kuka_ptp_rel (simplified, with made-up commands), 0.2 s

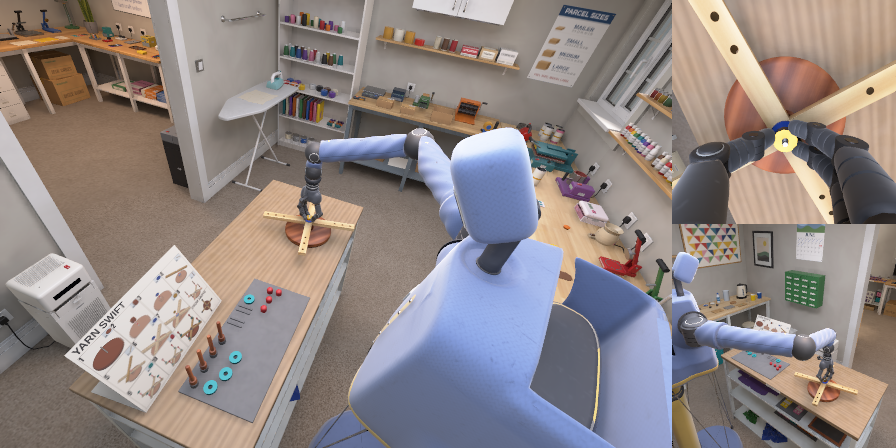R joints 93 51 -109 86 -73 3 124, 818 -458 110, 0 0 -100, 100 1 0, 17, tips 0 -22 176, 15 14 177, -15 21 178. Torso joints 844. Base. Camera 89 475 1093, 40 -65 -65, -78 -61 13

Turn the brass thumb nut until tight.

PTP_REL {A1 0.15, A2 0.09, A3 -0.04, A4 0.65, A5 0.06, A6 -0.16, A7 -1.32}
GRIP(3.3)
SET_thumb({thumb_x 0.0, thumb_y -23.1, thumb_z 12.4})
SET_index({index_x 0.0, index_y 12.8, index_z 6.6})
SET_middle({middle_x 0.0, middle_y 22.3, middle_z 9.0})
SET_base({forward 0.1, left -0.1, turn_left -0.04})
